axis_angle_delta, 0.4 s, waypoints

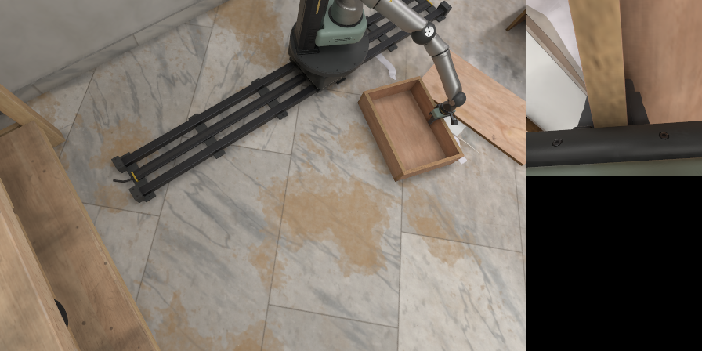R 538 -436 39, 0 0 -100, -98 -18 0, 18. Base. Camera -533 -1158 1586, 6 32 -95, 99 -13 3

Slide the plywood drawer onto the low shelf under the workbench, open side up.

position: -0.3 0.0 1.0; rotation: 0.16 -0.99 0.02 2.5; gripper: 0.0
base: 0.0 0.0 0.0
